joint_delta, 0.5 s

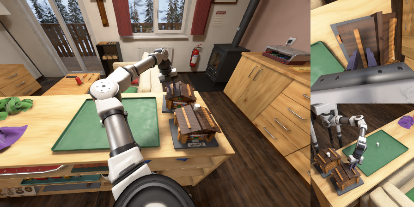R joints -34 105 89 73 57 83 -33, 833 -125 142, -5 -37 -93, -11 -92 38, 25. Torso joints 530. Base. Camera 254 -1 529, 74 -1 -67, -2 -100 0

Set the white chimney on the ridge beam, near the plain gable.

R402525473550487543535514 B500500500
